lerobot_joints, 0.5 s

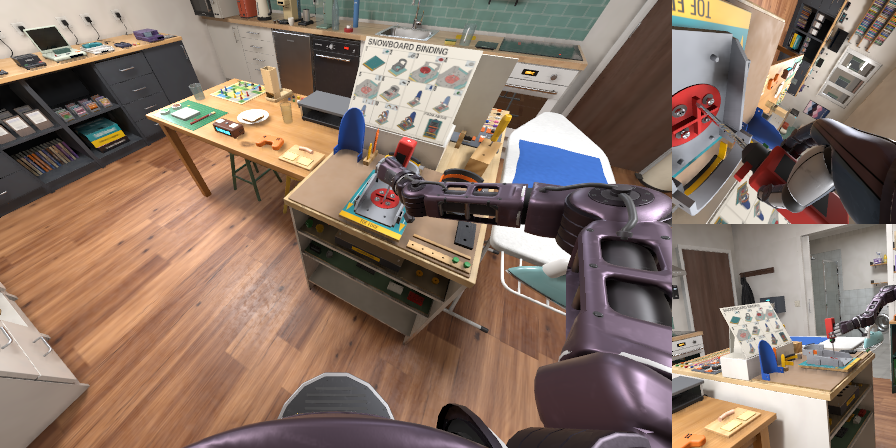R joints 89 43 -114 96 -9 -44 30, 667 -172 180, 84 -46 -29, 48 88 -2, 36, tips 17 13 105, 20 63 106, 4 61 105, -8 36 47, -18 35 43. Torso joints 723. Base. Head 0 50. Camera 129 -2 579, 64 0 -77, 0 -100 0
{"j1.pos": 88.8, "j2.pos": 42.7, "j3.pos": -113.7, "j4.pos": 96.3, "j5.pos": -8.8, "j6.pos": -43.7, "j7.pos": 30.0, "grip.pos": 45, "thumb_x.pos": 17.4, "thumb_y.pos": 12.9, "thumb_z.pos": 104.6, "index_x.pos": 19.8, "index_y.pos": 62.5, "index_z.pos": 105.7, "middle_x.pos": 4.3, "middle_y.pos": 60.5, "middle_z.pos": 105.1, "ring_x.pos": -8.3, "ring_y.pos": 36.1, "ring_z.pos": 46.8, "little_x.pos": -18.3, "little_y.pos": 34.9, "little_z.pos": 42.7, "t1.pos": 722.6, "forward.pos": 0.0, "left.pos": 0.0, "turn_left.pos": 0.0, "pan.pos": 0.3, "tilt.pos": 50.3}

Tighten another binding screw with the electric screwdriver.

{"j1.pos": 90.0, "j2.pos": 41.4, "j3.pos": -113.2, "j4.pos": 95.0, "j5.pos": -6.1, "j6.pos": -46.5, "j7.pos": 28.7, "grip.pos": 26, "thumb_x.pos": 14.3, "thumb_y.pos": 40.9, "thumb_z.pos": 96.6, "index_x.pos": 18.5, "index_y.pos": 48.4, "index_z.pos": 102.7, "middle_x.pos": 4.3, "middle_y.pos": 47.4, "middle_z.pos": 100.5, "ring_x.pos": -8.3, "ring_y.pos": 36.2, "ring_z.pos": 46.6, "little_x.pos": -18.0, "little_y.pos": 35.0, "little_z.pos": 42.7, "t1.pos": 722.7, "forward.pos": -0.1, "left.pos": 0.0, "turn_left.pos": 0.0, "pan.pos": 0.2, "tilt.pos": 50.3}
